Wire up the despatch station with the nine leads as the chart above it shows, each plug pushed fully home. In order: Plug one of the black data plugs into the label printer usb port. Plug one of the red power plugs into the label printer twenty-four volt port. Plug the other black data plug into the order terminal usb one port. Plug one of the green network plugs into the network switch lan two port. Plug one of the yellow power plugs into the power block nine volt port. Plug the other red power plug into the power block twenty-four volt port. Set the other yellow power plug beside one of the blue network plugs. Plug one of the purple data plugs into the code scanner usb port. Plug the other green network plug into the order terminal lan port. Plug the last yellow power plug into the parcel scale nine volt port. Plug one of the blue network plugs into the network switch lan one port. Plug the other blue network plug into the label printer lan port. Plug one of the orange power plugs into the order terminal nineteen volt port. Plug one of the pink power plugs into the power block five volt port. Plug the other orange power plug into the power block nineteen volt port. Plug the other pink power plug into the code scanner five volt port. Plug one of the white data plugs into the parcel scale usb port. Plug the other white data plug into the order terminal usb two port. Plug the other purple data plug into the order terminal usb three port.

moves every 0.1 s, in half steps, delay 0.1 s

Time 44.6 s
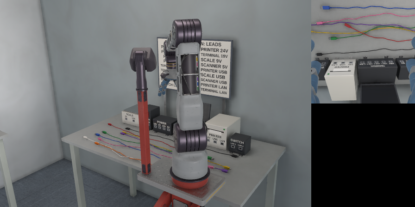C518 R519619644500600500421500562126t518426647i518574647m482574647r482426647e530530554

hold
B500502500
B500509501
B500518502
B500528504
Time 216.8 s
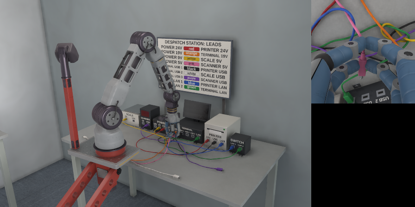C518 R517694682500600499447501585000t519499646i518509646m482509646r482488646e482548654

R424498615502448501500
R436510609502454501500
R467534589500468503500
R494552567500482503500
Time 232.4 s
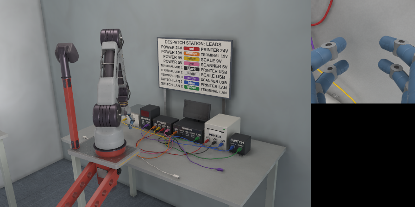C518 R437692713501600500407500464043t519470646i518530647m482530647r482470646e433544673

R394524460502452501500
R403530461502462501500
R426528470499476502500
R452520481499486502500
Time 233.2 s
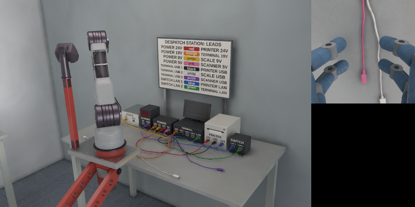C518 R412699703500600500426500432043t519470646i518530647m482530647r482470646e418546675

R498502503t500501500i500498500m500498500r500501500
R489506512t500505500i500495500m500494500r500505500
R478512524t500508500i500492500m500491500r500508500
R459520544t500509500i500495500m500494500r500510500
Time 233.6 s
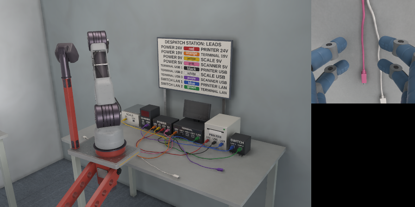C518 R410700704500600500426500433037t519474646i518527647m482527647r482473646e417548677

R447530558t500504500i500495500m500494500r500505500
R453542550t500503500i500495500m500496500r500504500
R470546533t500502500i500495499m500495499r500504499
R486540517t500510497i500486495m500485495r500514495
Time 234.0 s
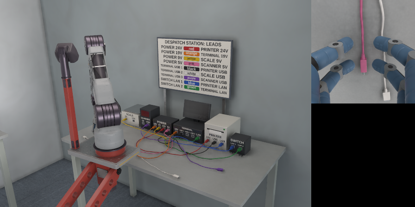C518 R401707714500600500426500433024t519481646i518520646m482520647r482480646e410556686

R495528507t500500501i500499500m500499500r500501500
R500516500t500498501
Rm500507503r500494503
Rm500504501
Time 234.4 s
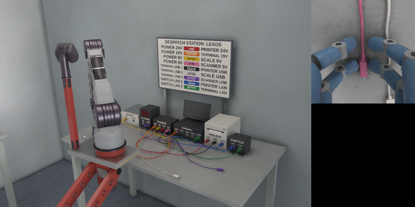C518 R400712716500600500426500433017t519484646i518517646m482515646r482484646e408559689

Rt500498501m500505501
Rt500500501i500500501m500500501r500500501
R500504500t500504501i500496501m500497501r500504501
Rt500505500
Rt500506500i500495500m500495500r500505500
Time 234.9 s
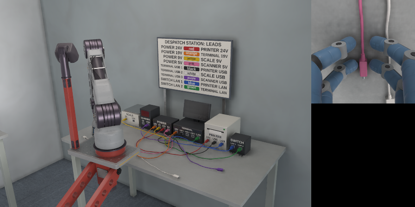C518 R400712716500600500426500433014t519486647i518515647m482515647r482485647e408559688

Rt500506500i500494500m500494500r500506500
Rt500505500i500494500r500506500
Rt500506500i500494500m500499500r500501500
Ri500494499m500500499r500500499
